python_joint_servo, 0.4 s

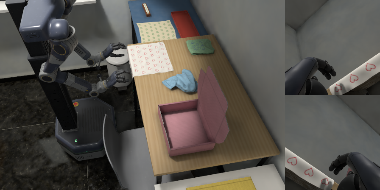R joints 27 -31 -19 74 -14 70 1, 378 -135 846, 98 0 -21, 21 -1 98, 52, tips 15 13 124, 24 80 125, 7 80 126, -10 40 66, -21 39 60. L joints -26 -23 -9 74 30 73 -29, 379 110 846, 98 -1 -21, -21 0 -98, 52, tips 15 -13 124, 24 -80 126, 6 -81 125, -10 -40 66, -21 -39 59. Torso joints 601. Base. Camera 296 -1223 1996, 10 62 -78, 98 -17 -1
right.servo_j([0.466, -0.539, -0.325, 1.295, -0.244, 1.217, 0.015])
right.gripper.move(0.052)
right.move_thumb(0.015, 0.013, 0.124)
right.move_index(0.024, 0.080, 0.125)
right.move_middle(0.007, 0.080, 0.126)
right.move_ring(-0.010, 0.040, 0.066)
right.move_little(-0.021, 0.039, 0.060)
left.servo_j([-0.452, -0.410, -0.160, 1.284, 0.523, 1.277, -0.507])
left.gripper.move(0.052)
left.move_thumb(0.015, -0.013, 0.124)
left.move_index(0.024, -0.080, 0.126)
left.move_middle(0.006, -0.081, 0.125)
left.move_ring(-0.010, -0.040, 0.066)
left.move_little(-0.021, -0.039, 0.059)
torso.move(0.601)
base.move(0.000, 0.000, 0.000)

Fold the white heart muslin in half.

right.servo_j([0.507, -0.446, -0.402, 1.261, -0.211, 1.151, -0.007])
right.gripper.move(0.051)
right.move_thumb(0.015, 0.014, 0.125)
right.move_middle(0.007, 0.081, 0.126)
right.move_little(-0.021, 0.039, 0.059)
left.servo_j([-0.445, -0.324, -0.112, 1.244, 0.508, 1.209, -0.481])
left.move_index(0.023, -0.081, 0.125)
left.move_middle(0.006, -0.080, 0.125)
